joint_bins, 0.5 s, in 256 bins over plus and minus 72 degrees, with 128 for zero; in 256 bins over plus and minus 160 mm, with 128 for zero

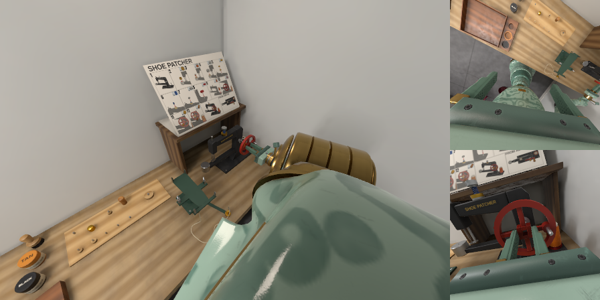R joints 5 16 83 62 120 -82 -79, 281 -688 909, 96 -27 1, -27 -96 -1, 28. L joints 139 12 -100 77 -91 125 -160, 410 37 1367, 0 0 -100, 0 -100 0, 110. Torso joints 406. Base. Head -60 42. Camera 86 -73 1450, 37 -64 -67, -87 -50 0

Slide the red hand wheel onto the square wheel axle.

131 129 127 127 126 130 126 37 128 128 128 128 128 128 128 255 128 128 128 128 128 128
